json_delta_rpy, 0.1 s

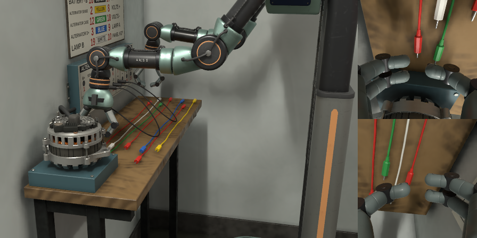R 588 -254 86, 14 -4 -99, 93 35 12, 18, tips 0 -18 129, 12 17 131, -12 17 130. L 583 313 59, 6 15 -99, -100 -5 -7, 19, tips 0 19 130, 12 -17 130, -12 -17 131. Base. Camera 81 1459 501, 20 -93 -30, -98 -22 1

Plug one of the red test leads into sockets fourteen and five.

{"right": {"position": {"x": -0.3, "y": -8.3, "z": -4.9}, "rotation": {"roll": -0.7, "pitch": 0.6, "yaw": -3.9}}}
